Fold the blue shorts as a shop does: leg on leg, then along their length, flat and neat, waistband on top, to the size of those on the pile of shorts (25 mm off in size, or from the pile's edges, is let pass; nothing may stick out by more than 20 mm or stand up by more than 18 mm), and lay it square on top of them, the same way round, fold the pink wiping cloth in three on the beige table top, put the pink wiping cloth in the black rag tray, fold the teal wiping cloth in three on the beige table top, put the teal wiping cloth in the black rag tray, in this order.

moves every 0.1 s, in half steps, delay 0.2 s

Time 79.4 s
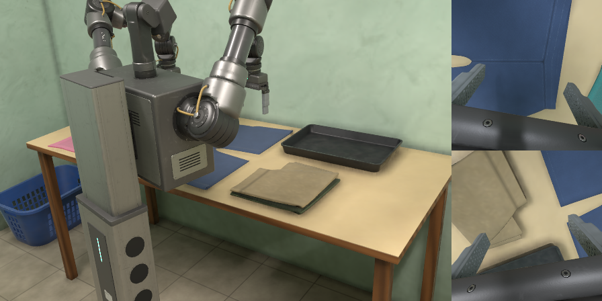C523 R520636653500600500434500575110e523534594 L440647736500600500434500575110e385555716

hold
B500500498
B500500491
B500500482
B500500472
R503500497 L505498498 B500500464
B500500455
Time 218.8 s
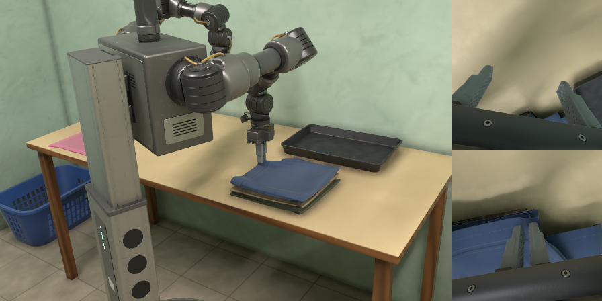C523 R526685652500600500560500580010e552579610 L495640720500600500599500516090e439553739

R501508503
hold
hold
hold
hold
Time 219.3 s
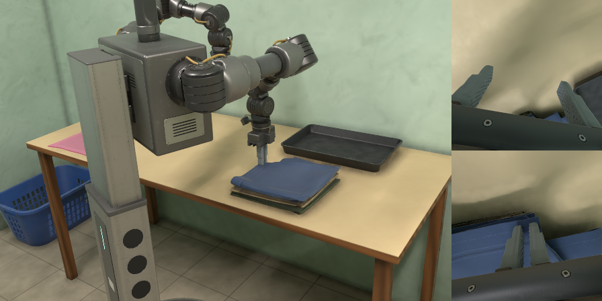C523 R527687652500600500560500580010e552581610 L495640720500600500599500516090e439552739

R501504498
R500506500
R500510500
R500510500
R501510498
R500508500
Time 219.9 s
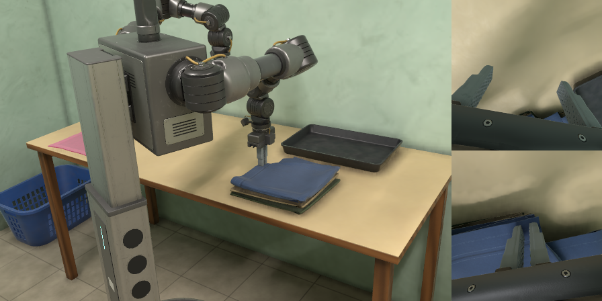C523 R527689652500600500560500580010e552583610 L495640720500600500599500516090e439552739

R500510500
R500510500
hold
hold
R501508498
hold
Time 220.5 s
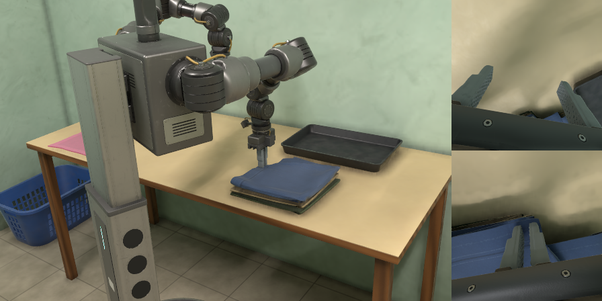C523 R527690652500600500559500580010e552584610 L494639720500600500599500516090e439552739

hold
R501510498
hold
R501508498
hold
hold
hold
hold
R501510498
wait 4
R499500497
R499488497
R499476497
R496466498
R493466497
R489470495499500502504
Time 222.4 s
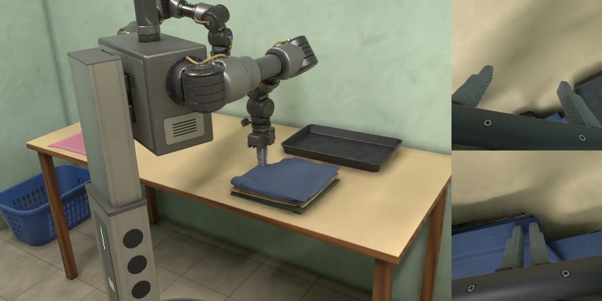C523 R527687652500600500560500580010e553581610 L495640720500600500599500516090e439552739

R484474491
R481476488
R475480483
R469482481
R465486481
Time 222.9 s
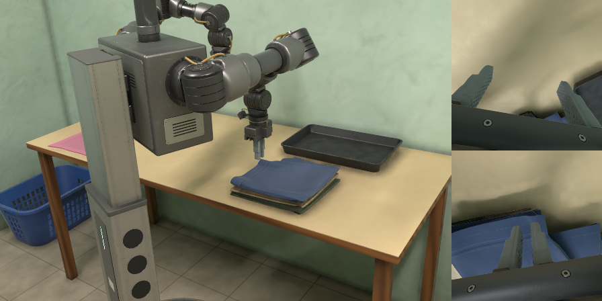C523 R523680650500600500559500580014e553576609 L495640720500600500599500516090e439552739

R466490482
R472494484
R477498486
R486500492500500500500
hold
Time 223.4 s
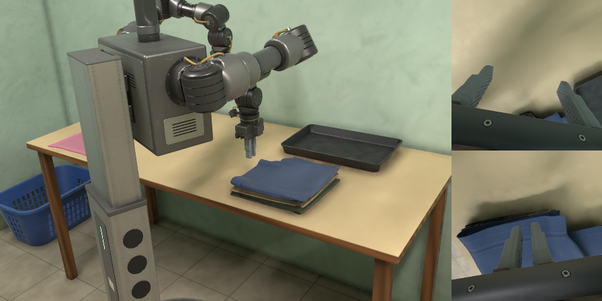C523 R515677646500600500559500580014e552574610 L495640720500600500599500516090e439552739

hold
hold
R493500484500500500503
R487500469500500500495
R480500453
R477502445500500500493
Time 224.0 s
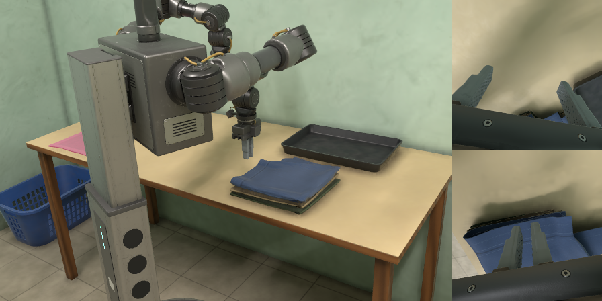C523 R513677642500600500560500580014e552575609 L495640720500600500599500516090e439552739

R474504442
R475504444500500500495
R477504452
R479506457
R481508462
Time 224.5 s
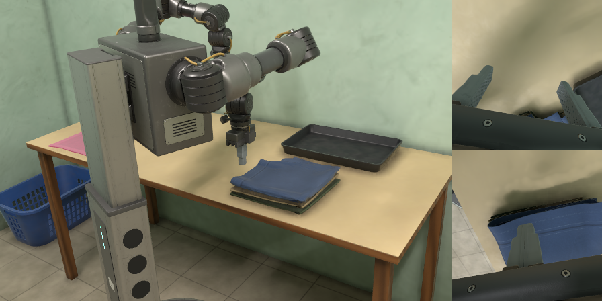C523 R507678630500600500560500580000e554576608 L495640720500600500599500516090e439552739

R485508468
R488510476
R491512481
R493518486e493510508
R495520487e493512508
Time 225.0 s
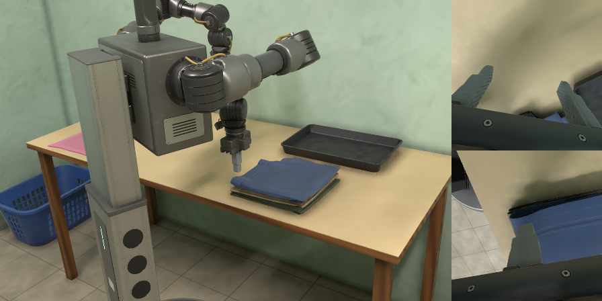C523 R503680622500600500560500580000e554579608 L495640720500600500599500516090e439552739

R496522490e498520506
R497520492
R500518496
R501514498
R500508500
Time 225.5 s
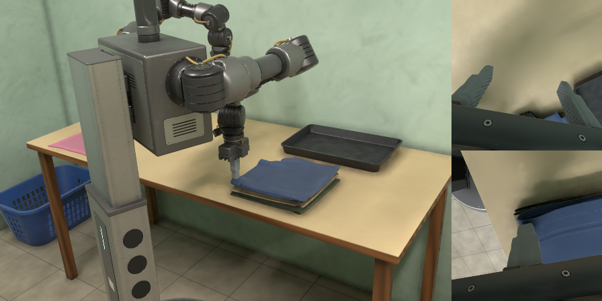C523 R502685619500600500560500580000e553583609 L495640720500600500599500516090e439552739

hold
hold
hold
R500502500
R500506500
R500510500
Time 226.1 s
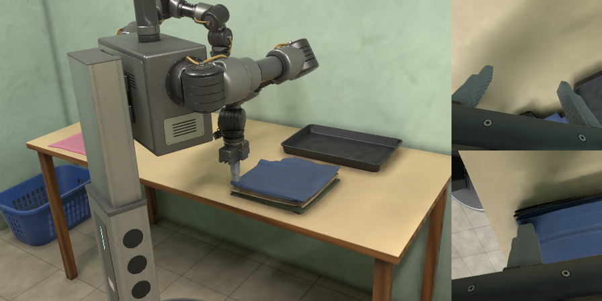C523 R502686619500600500560500580000e553585609 L495640720500600500599500516090e439552739

R500510500
R498508499
R498508499
R500508500
R500508500
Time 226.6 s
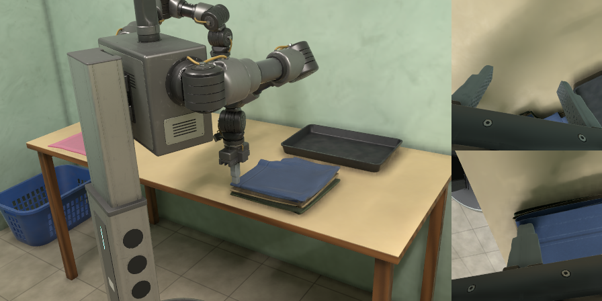C523 R502689619500600500560500580000e553587609 L495640720500600500599500516090e439552739

R500508500
R500508500
R500506500
R502506501
hold
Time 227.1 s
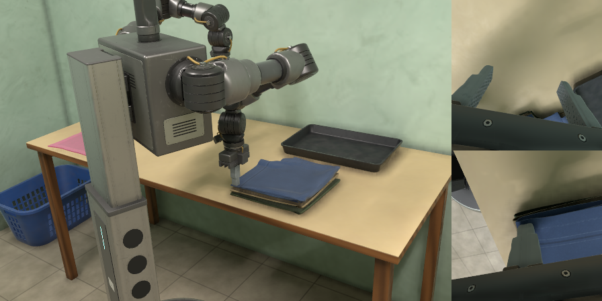C523 R502690619500600500560500580000e553588609 L495640720500600500599500516090e439552739

hold
R500506500
hold
R500508500
hold
R502506501
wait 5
R500508500
hold
hold
R502496501
R502486501
R502474501
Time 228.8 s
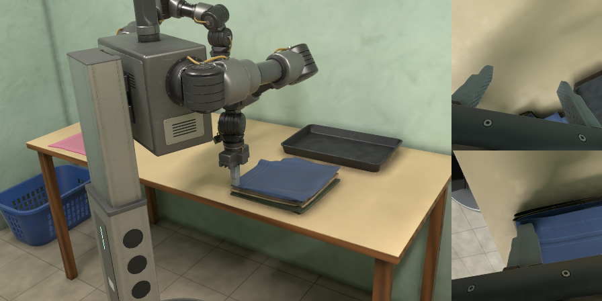C523 R502690619500600500560500580000e553588609 L495640720500600500599500516090e439552739

R502464501501502498500
R501462503
R503464508
R507468514
R509472519
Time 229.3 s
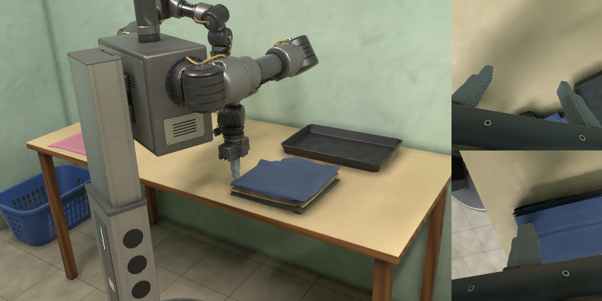C523 R503681620501600500560499580000e553580609 L495639720500600500599500516090e439552739

R511478520
R508484518
R504492510
hold
hold
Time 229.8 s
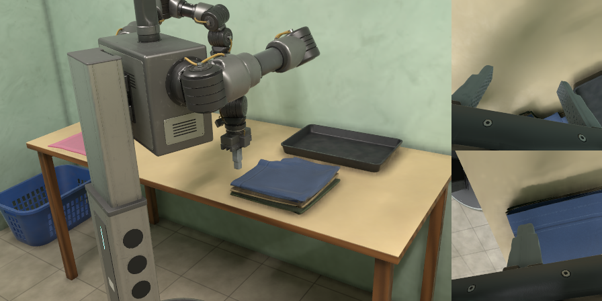C523 R505677624501600500560500580000e553575608 L495640720500600500599500516090e439552739

hold
R513500488
R528500475
R546500463
R556500454
R565500447e556494428
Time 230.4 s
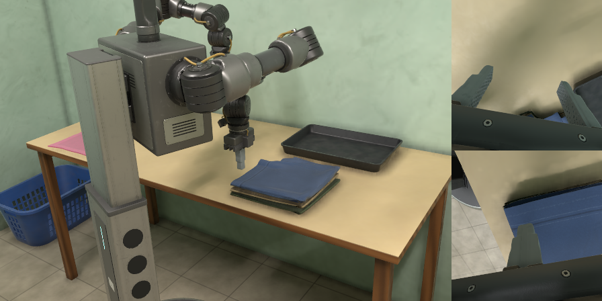C523 R510677620501600500560499580000e558575603 L494640720500600500599500516090e439552739

R569500442499498502500e558490416
R567502441e552490415
R564502444e549494412
R561502447
R559500451
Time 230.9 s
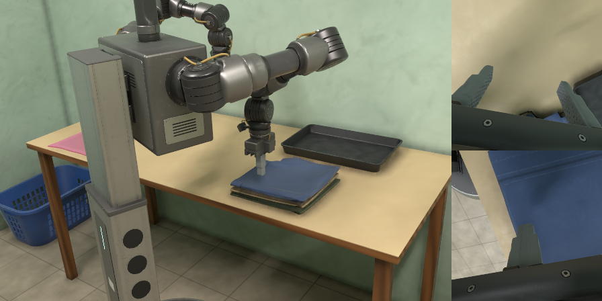C523 R526677606500600500560500580000e572574583 L495640720500600500599500516090e439552739

R554500453
R551500456
R545502458
R544502462
R538504466
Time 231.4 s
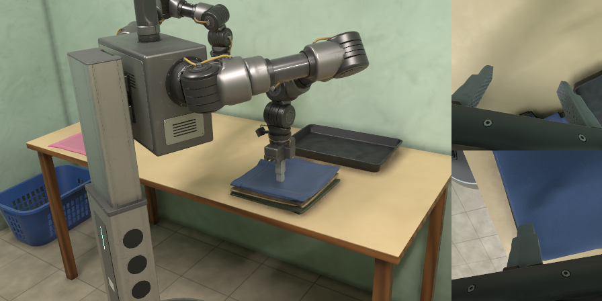C523 R540677595500600500560500580000e579573563 L495640720500600500599500516090e439552739

R534508469
R529516471e510530439
R525522476e508534449
R519524480
R515522485
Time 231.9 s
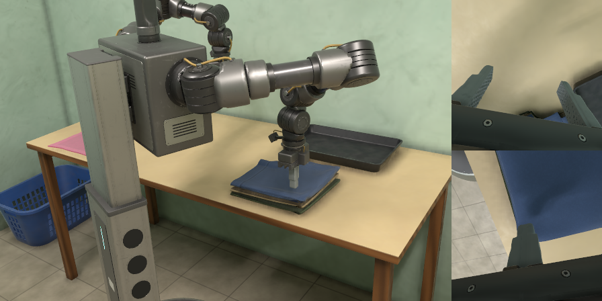C523 R548680587500600500560500580000e581578548 L495640720500600500599500516090e439553738

R509520489
R509512493
R504508495
R501504498
hold
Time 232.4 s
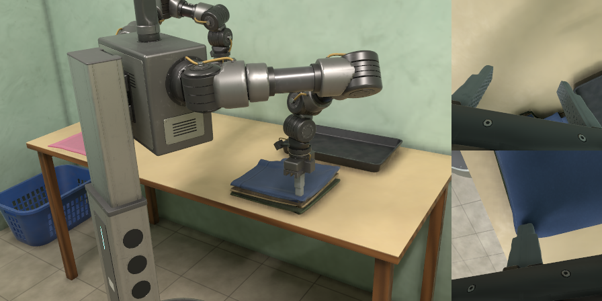C523 R551684584500600500560500580000e582581544 L495640720500600500599500516090e439552739

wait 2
R500502500
R500504500
R500508500
R500508500
R500510500
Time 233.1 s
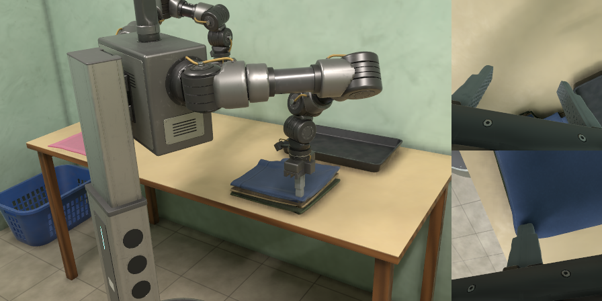C523 R551685585500600500560500580000e582582544 L495640720500600500599500516090e439552739

R500508500
R500508500
R500508500
R498510499
R498508499
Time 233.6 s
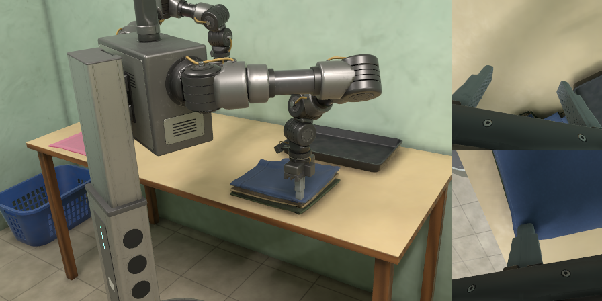C523 R551687585500600500560500580000e582584544 L495640720500600500599500516090e439552739

R500506500
R500506500
hold
R500504500
R500504500
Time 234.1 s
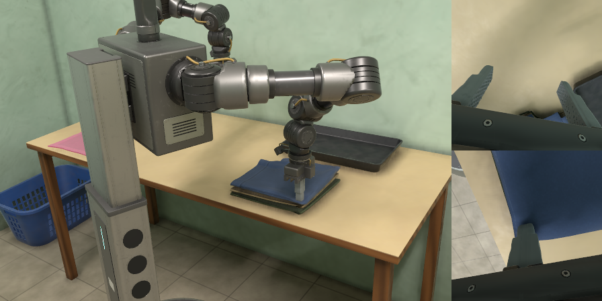C523 R551688584500600500560500580000e582585544 L495640720500600500599500516090e439552739

R500506500
R500506500
hold
R500506500
hold
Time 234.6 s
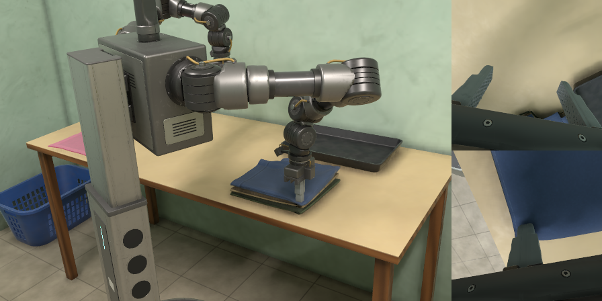C523 R551689584500600500560500580000e582585544 L495639720500600500599500516090e439552739

R500506500
R500508500
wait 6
R500498500
R499486502502500501510
R498472504502500501507
R498458504500500500509
R497452507500502500500
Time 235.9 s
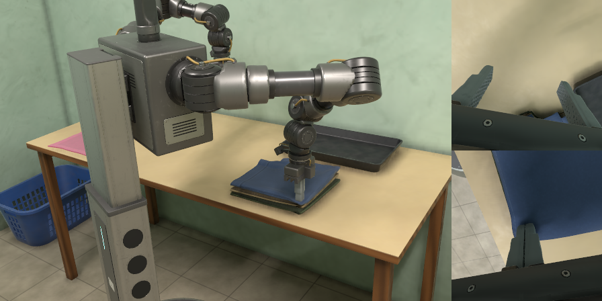C523 R551687585500600501560500580010e582584544 L495640720500600500599500516090e439552739

R497452512500502500505
R499456519499502502500
R499458528499504502510
R501458539500506500500
R502460548500508500512
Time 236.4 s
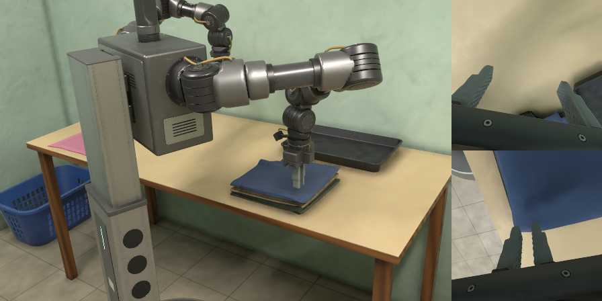C523 R550675589499600501561500579025e581575546 L495639720500600500599500516090e439552739

R502462559500508500500
R503464566500510500514e485464559
R504466575500510500500
R505468578500510500512
R503472572500510500500
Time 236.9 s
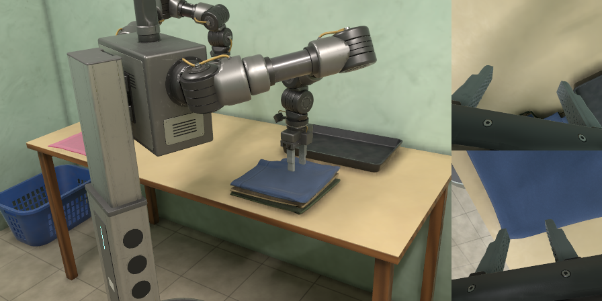C523 R551666604499600501567500574051e579566558 L495640720500600500599500516090e439553739

R502480564500510500507
R502486553500508500500
R502490542500506500500
R503494525
hold
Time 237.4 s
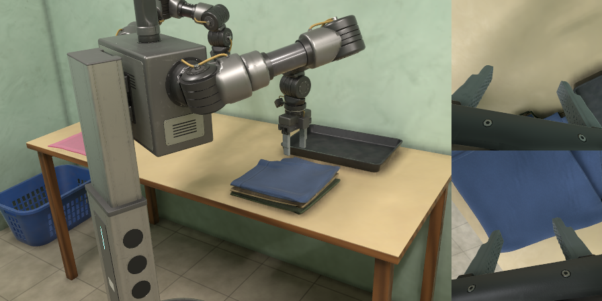C523 R552661619499600500572501569070e575563570 L495640720500600500599500516090e439552738

R500500500
hold
hold
R509510489500498500497
R519520475501494498493
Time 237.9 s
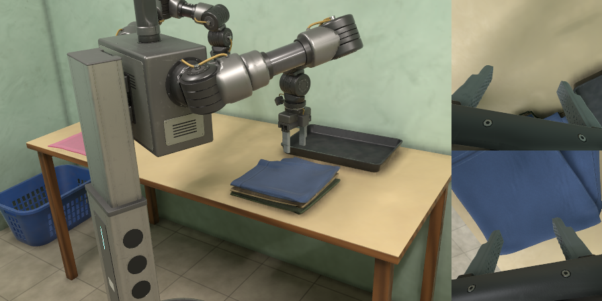C523 R552660620499600500573500569070e575563571 L495639720500600500599500516090e439553739

R529532462501488498500
R533538457500486500497
R533542457500486500500
R529542460500488500497
R525540465501488498500
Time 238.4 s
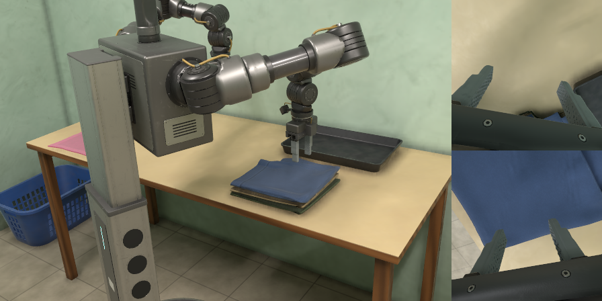C523 R558668612500600500566500575060e578568563 L495639720500600500599500516090e439553739

R524540469500490500500
R519538475500494500500
R515538478500496500500e505518489
R511538485e504522491
R509534489e502520494
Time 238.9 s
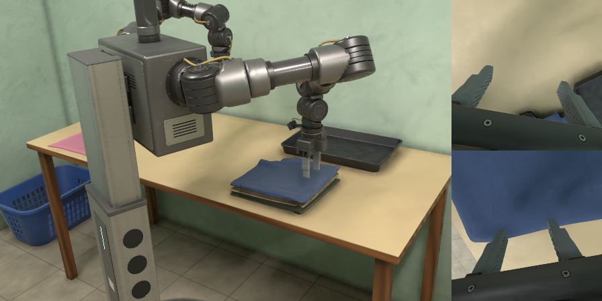C523 R564678604500600500560500580057e580575556 L495639720500600500599500516090e439552739

R506532492e501524498
R506522496e501518498
R502520496
R501516498
hold
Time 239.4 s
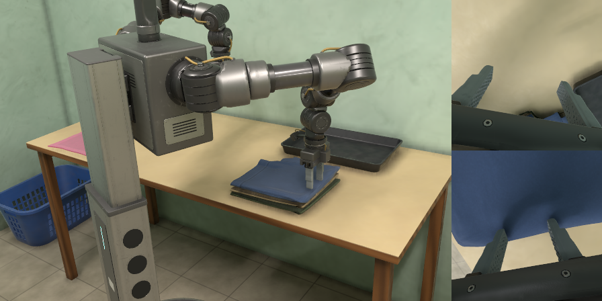C523 R565686602500600500560500580057e581580555 L495640720500600500599500516090e439552739

R500502500500500500497
hold
R498500499
hold
hold
hold
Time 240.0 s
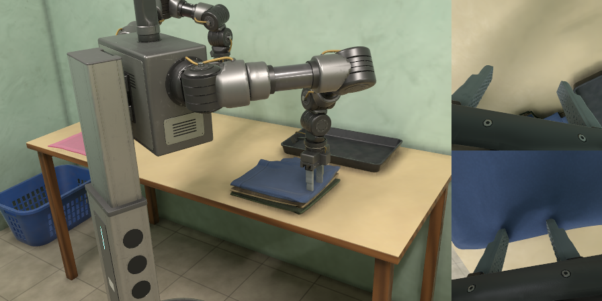C523 R565687602500600500560500580054e581581555 L495640720500600500599500516090e439552739

R500502500500500500503
R500506500
R500510500
R500512500
R500512500500500500497
R500510500
R500510500
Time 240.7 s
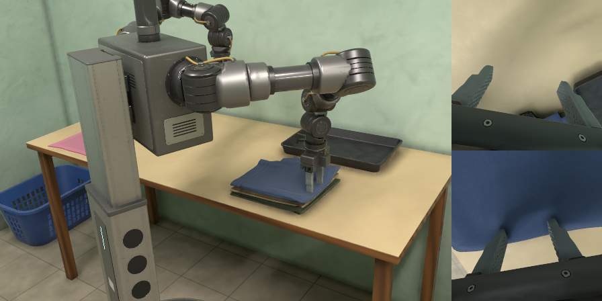C523 R565689602500600500560500580057e581583556 L495640720500600500599500516090e439552739

R500512500
hold
hold
hold
hold
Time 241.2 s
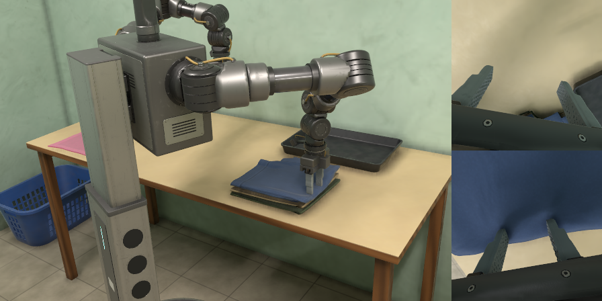C523 R565689603500600501560500580054e581583556 L494640720501600500599500516090e439552739

R501510498
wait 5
R500500500
R502488501
R504474502498500499503
R507462505
R506466511
R510480517
